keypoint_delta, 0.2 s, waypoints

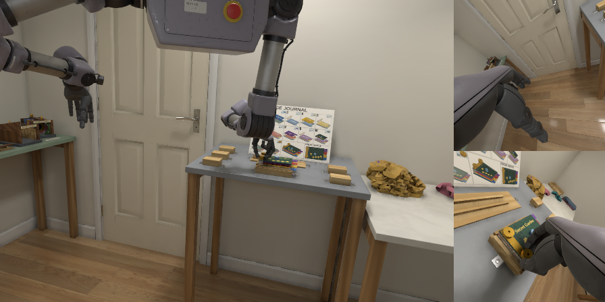R 177 322 1267, 0 100 0, 100 0 7, 22, tips 15 27 125, 22 64 125, 5 64 125, -12 43 56, -28 40 51. L -474 184 1019, 0 100 0, 26 0 -97, 96, tips 15 12 123, 26 -105 124, 5 -106 125, -16 -106 122, -40 -102 103. Base. Camera 400, 2 24 97, 100 -7 0

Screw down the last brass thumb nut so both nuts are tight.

R501500499499500481499500519t500498499i500504500m500503500r500500500l500499500 L500500500 B500500500
